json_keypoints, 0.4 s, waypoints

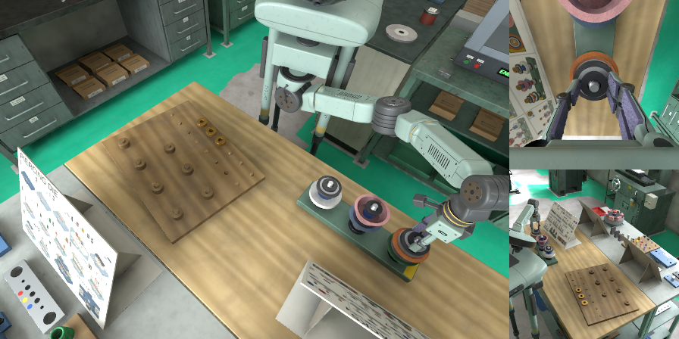R 644 477 154, 0 0 -100, -95 31 0, 44. Base. Camera 1059 138 835, -54 -17 -82, -37 93 5
{"arm": {"points": [643.6, 477.4, 274.4, 674.2, 467.1, 154.5, 612.9, 486.9, 154.4]}, "base": [0.0, 0.0, 0.000]}

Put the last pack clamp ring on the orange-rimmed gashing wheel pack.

{"arm": {"points": [643.9, 476.7, 273.4, 681.0, 464.4, 153.5, 607.1, 488.2, 153.3]}, "base": [-0.1, -0.1, 0.000]}
